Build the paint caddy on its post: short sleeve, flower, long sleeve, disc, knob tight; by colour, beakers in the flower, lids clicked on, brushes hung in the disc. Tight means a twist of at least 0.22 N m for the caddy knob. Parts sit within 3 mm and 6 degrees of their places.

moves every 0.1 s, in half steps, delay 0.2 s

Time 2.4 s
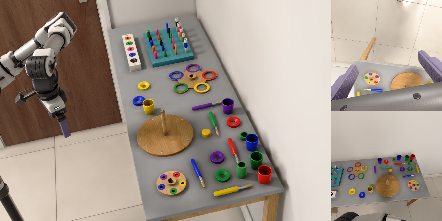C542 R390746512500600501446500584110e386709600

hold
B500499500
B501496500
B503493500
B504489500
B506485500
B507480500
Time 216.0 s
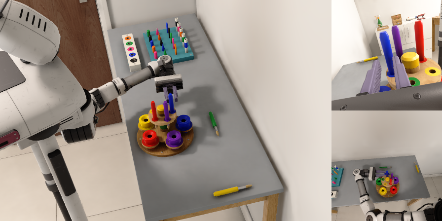C542 R480792587509505400400500491022e397792594

R584476451551536497500e601374529
R567486425553538493518e581386516
R545496409552540489500e562398505
R532504406552540487500e551412497
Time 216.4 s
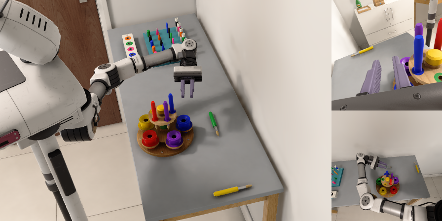C542 R496786582487534407401500514022e417769602

R524510404551540483500e541426494
R520516406549538479500
R519520408548538475500
R521522410546540472500
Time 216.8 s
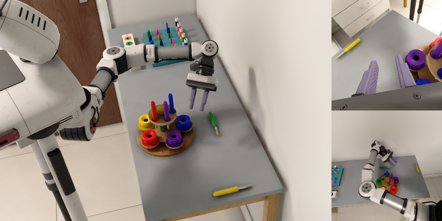C542 R502788562469567432409500541039e428750602

R525528411543540468500
R529534413541540465500
R530542415538538463500
R533548414536538461500
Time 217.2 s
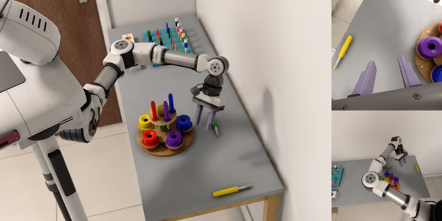C542 R506793544471590467424500565040e438741598

R533554412532540458500
R533556408531540456500
R532560404527540453500
R531560399523538453500
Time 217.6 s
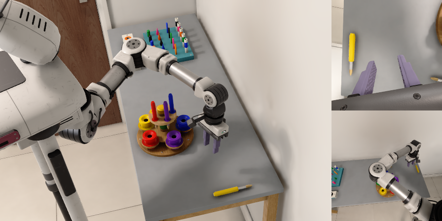C542 R513803526493600496446499584040e450736592

R524560404516534456500
R518556418511526463500
R511550449505516479500
R505542479501508490500
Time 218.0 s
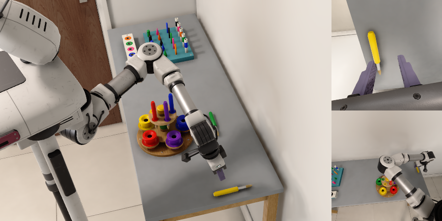C542 R518816506526596509469499595040e464736581

R503526496
hold
R500502502
hold
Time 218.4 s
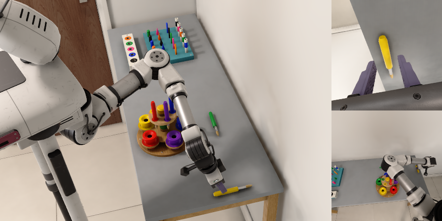C542 R520823501533594509474500597040e469740577

R500502502
R508510501500502500500
R514524502500506500500
R518536503500506500500
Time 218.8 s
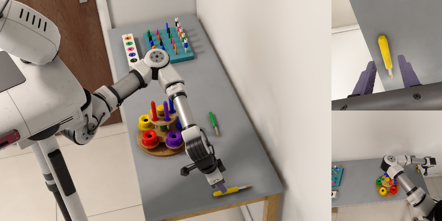C542 R520823501533594509474500597040e469740577

R520538505500504500500
R516532504
R510524503
R504514503
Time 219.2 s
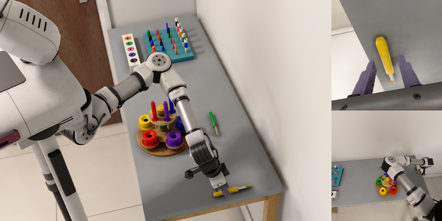C542 R523830502533594508478500597040e470744576

hold
hold
R500500498500500500468
hold
R500500500
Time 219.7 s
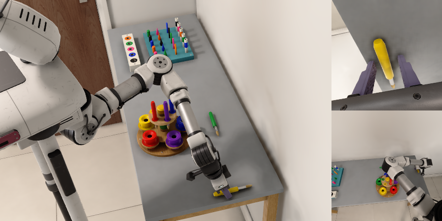C542 R524833503533594508478500597040e470746576

hold
hold
hold
hold
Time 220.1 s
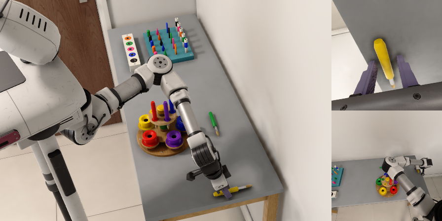C542 R524833502533594508478500597029e471746576

hold
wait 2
R500480502
R497460506499498504500
R490438527498488512500
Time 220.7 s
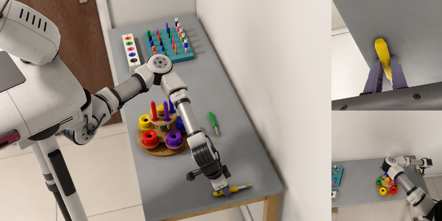C542 R524833502533594508478500597016e471746576

R483424550495476520500
R478412572492468525500e448456541
R472410583490462531500e439464546
R471414591487458535500
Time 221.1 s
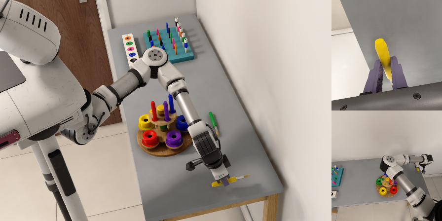C542 R522821507526596509470500595016e466738579

R470420597483456534500
R469428603479454533500
R469436607475452533500
R471442607473452533500
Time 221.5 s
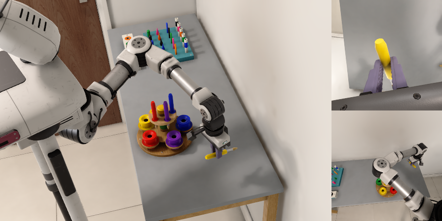C542 R516803525502600503445498583016e453732589

R471446605471450530500
R469444601468450528500
R466442596464450525500
R465434590463450521500
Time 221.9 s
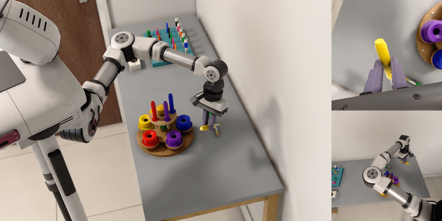C542 R510791547482597481420497560016e438732597

R462428585463450517500
R458422581462450513500
R454424578460450510500
R448430581459452506500e415514512
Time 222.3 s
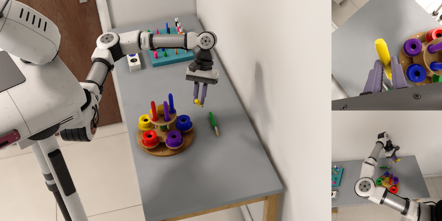C542 R503777566481585450404495529016e424735602

R441440587459452504500e404514507
R434464592460452500500
R432490593462454497500
R432518591464456495500
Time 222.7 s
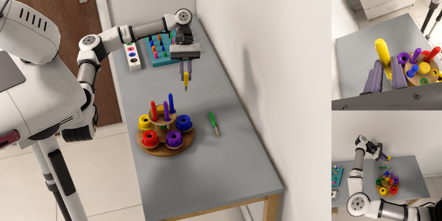C542 R493762583499566425400493495016e406737604

R435536586469460493500e421564491
R445546571475468492500e435560487
R460546553481476493500e455550488
R480542523488484496500e469536490
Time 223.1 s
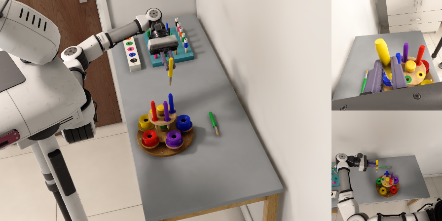C542 R479764602527544414406492466016e387749603

R496532499494492497500
R503518490
hold
hold
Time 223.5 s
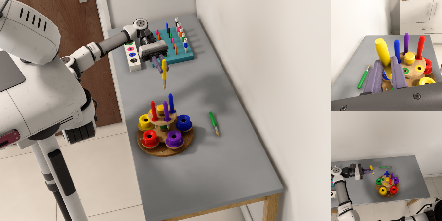C542 R474772608539534415411491455016e380757601

hold
R490498484
R481498465
R468498443
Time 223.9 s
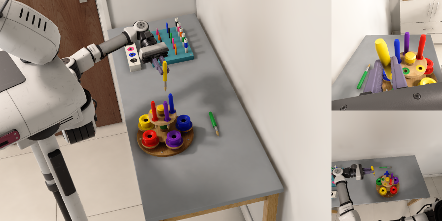C542 R474773607539534415411491455016e379758601

R458496427
R455498421500500502500e426502467
R456500423e436500469
R466510441e451506473
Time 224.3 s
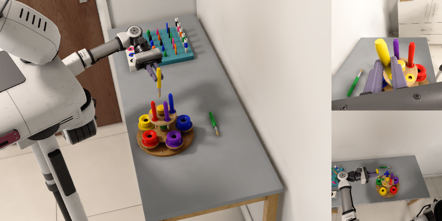C542 R467773595540535415411491455016e369760597

R477516462
R490514484
R497506495
hold
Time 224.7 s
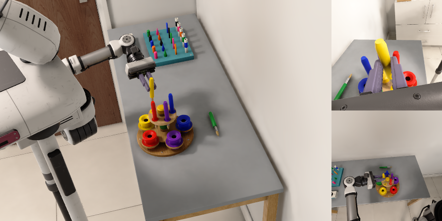C542 R461775584539535415411490455016e358761591

hold
R500510500
R500522500500502498500
R498530500
R496532497
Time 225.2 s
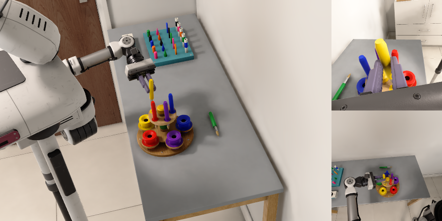C542 R460777584539535415411490455016e358762591

R496532497
R496532497
R494534499502500498500
R494536497503500494500
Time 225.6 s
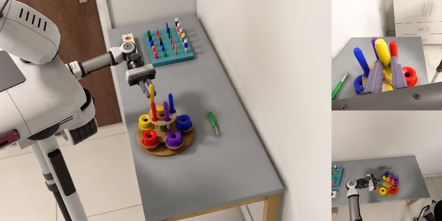C542 R460783584539534415411492456016e357766590

R494534497505500491500e493518491
R496530497505500491500
R498516500
hold
